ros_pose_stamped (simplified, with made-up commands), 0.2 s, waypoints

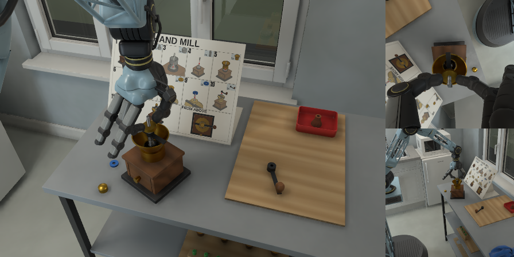R 695 3 191, 1 0 -100, -89 45 -1, 26, tips 0 -26 158, 30 122 159, 0 23 160, -30 120 162. Base. Camera 107 -351 769, 70 28 -66, 35 -94 -3
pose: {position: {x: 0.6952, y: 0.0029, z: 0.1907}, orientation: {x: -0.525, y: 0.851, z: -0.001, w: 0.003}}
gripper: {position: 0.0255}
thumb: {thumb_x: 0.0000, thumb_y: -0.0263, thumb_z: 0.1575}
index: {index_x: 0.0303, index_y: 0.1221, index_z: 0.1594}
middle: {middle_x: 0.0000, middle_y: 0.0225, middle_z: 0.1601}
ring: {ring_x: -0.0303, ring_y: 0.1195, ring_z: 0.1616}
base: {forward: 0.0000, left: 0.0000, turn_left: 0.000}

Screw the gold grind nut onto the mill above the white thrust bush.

pose: {position: {x: 0.6953, y: 0.0031, z: 0.1907}, orientation: {x: -0.354, y: 0.935, z: -0.002, w: 0.002}}
gripper: {position: 0.0110}
thumb: {thumb_x: 0.0000, thumb_y: -0.0212, thumb_z: 0.1566}
index: {index_x: 0.0303, index_y: 0.1096, index_z: 0.1690}
middle: {middle_x: 0.0000, middle_y: 0.0136, middle_z: 0.1563}
ring: {ring_x: -0.0303, ring_y: 0.1098, ring_z: 0.1686}
base: {forward: -0.0003, left: 0.0000, turn_left: 0.000}
